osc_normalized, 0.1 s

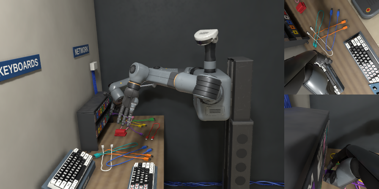R 682 -253 111, 47 -14 -87, -27 -96 1, 3, tips 21 34 125, 25 62 125, 6 44 75, -13 40 67. L 469 362 291, 14 79 -60, -36 61 71, 96, tips 17 13 122, 29 -106 123, 6 -107 125, -18 -107 121. Base. Camera 292 1435 674, 10 -96 -25, -99 -9 -5

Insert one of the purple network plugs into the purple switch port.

[0.000, 0.000, 0.000, 0.000, 0.000, 0.000, 0.64, 0.020, -0.016, -0.006, 0.000, 0.000, 0.000, 0.000, 0.000, 0.000, 0.000, 0.000, 0.000, 0.000, 0.000, 0.000, 0.000, 0.000, 0.000, -1.00, 0.000, 0.000, 0.000, 0.000, 0.000, 0.000, 0.000, 0.000, 0.000, 0.000, 0.000, 0.000, 0.000, 0.000, 0.000]
